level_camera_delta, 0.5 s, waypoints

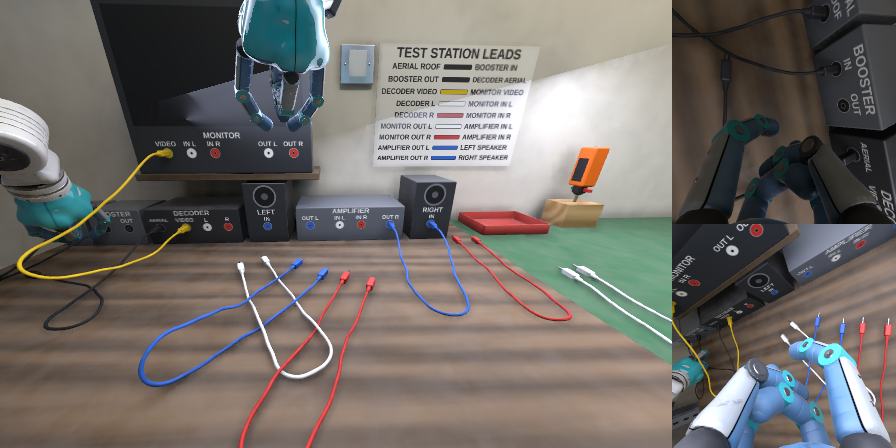R -70 -24 308, -26 76 60, 30 65 -70, 0, tips 0 17 97, 15 0 123, 0 -17 70, -15 0 123. L -482 166 389, -38 80 46, -50 -60 62, 0, tips 0 -17 96, 15 0 123, 0 16 70, -15 0 123. Base. Head 0 20. Camera 1060, 0 35 94, 100 0 0

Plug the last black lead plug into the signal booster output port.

R500500500t500507488i500500500m500499509r500500500 L459518468498460497500t500494489i501500500m500501509r500500500 B500500500
